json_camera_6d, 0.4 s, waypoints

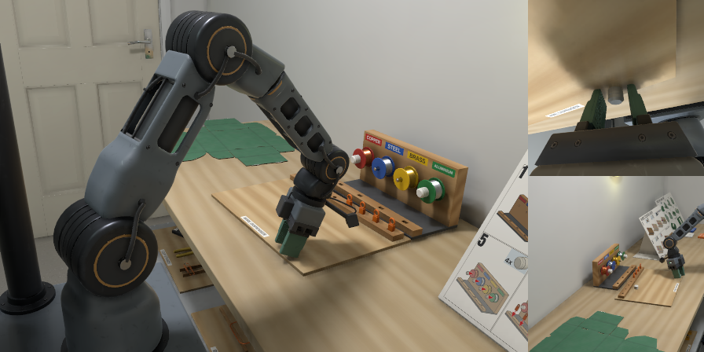R 48 137 984, -36 89 29, 18 37 -91, 36. Base. Camera 1314, 2 -93 -37
{"arm": {"position": [0.048, 0.137, 0.984], "rotation": [0.918, 0.275, 0.286, 0.175, 0.366, -0.914], "gripper": 0.036}, "base": [0.000, 0.000, 0.000]}

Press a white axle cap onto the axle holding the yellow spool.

{"arm": {"position": [0.048, 0.139, 0.985], "rotation": [0.918, 0.274, 0.286, 0.176, 0.365, -0.914], "gripper": 0.000}, "base": [0.000, 0.000, 0.000]}
